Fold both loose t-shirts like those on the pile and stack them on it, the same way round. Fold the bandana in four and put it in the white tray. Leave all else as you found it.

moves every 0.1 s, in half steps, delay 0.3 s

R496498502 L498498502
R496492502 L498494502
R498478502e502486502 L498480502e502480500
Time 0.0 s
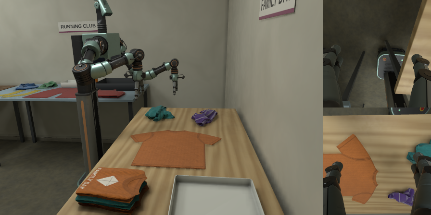C516 R465586617500600500511500599126t500425646i512574647m488574647e396548584 L525615763500600500489500401126t500575645i512426647m488426647e451583771

R498460502e502470502 L498462502e502462500
R498448502e502458502 L498448502e502452500
R496446502e502454500 L498446502e504452500
R496448500e502456500 L498448502e504452500
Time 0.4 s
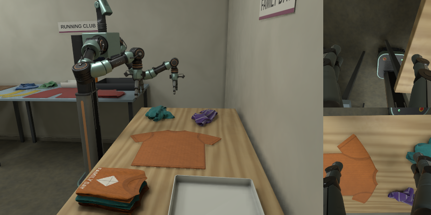C516 R465583617500600500511500599126t500425646i512574647m488574647e396546583 L526612762500600500489500401126t500575645i512426647m488426647e451582771

R498458500e500464504 L498460502e500454500
R498476502e499478506 L498476502e498466500
hold
R496498502
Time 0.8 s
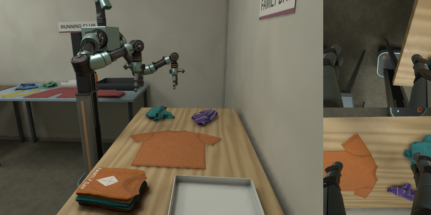C516 R465574617500600500511500599126t500425646i512574647m488574647e396536583 L525602763500600500489500401126t500575645i512426647m488426647e451572771

hold
hold
hold
B500498500
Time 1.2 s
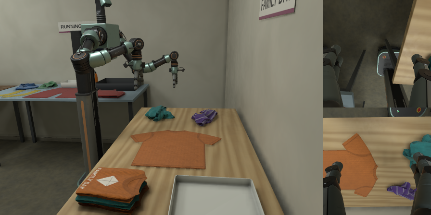C516 R465571617500600500511500599126t500425646i512574647m488574647e395533584 L525600763500600500489500401126t500575645i512426647m488426647e451568771

B502493500
B504486500
B505478499
L501498494 B507470499
B508464499
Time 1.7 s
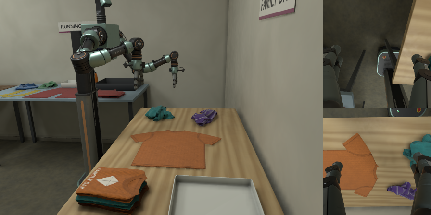C516 R465571617500600500511500599126t500425646i512574647m488574647e396533583 L525600762500600500489500401126t500575645i512426647m488426647e451568770

B510457499
B511451498
B513447498
B514441498
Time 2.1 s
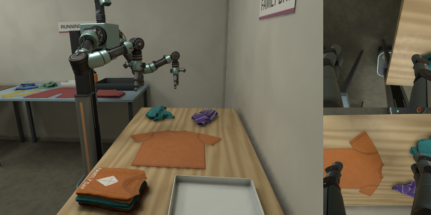C516 R466571607500600500511500599126t500425646i512574647m488574647e397533571 L527600752500600500489500401126t500575645i512426647m488426647e453568758

B515438498
B516433498
B516430498
B516429498
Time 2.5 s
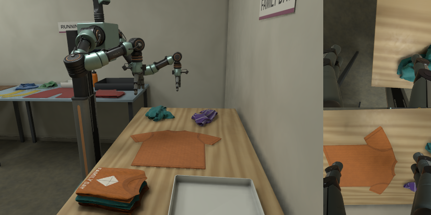C516 R468571582500600500512500599126t500425646i512574647m488574647e399533549 L530600727500600500489500401126t500575645i512426647m488426647e456568735

B517428498
B517428498
B517427498
B517427498
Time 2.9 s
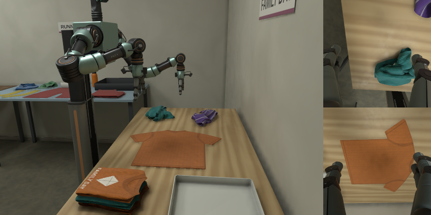C516 R471571556500600500512500599126t500425646i512574647m488574647e401533519 L533600700500600500488500401126t500575645i512426647m488426647e459568705

B517429498
B516432497
B515434497
B514439498
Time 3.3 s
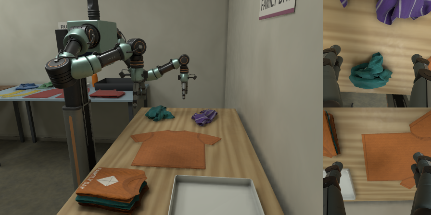C516 R474571520500600500513500599126t500425646i512574647m488574647e404533488 L537600665500600500487500401126t500575645i512426647m488426647e463568674

B513444499
B512449499
B511456499
B510461498
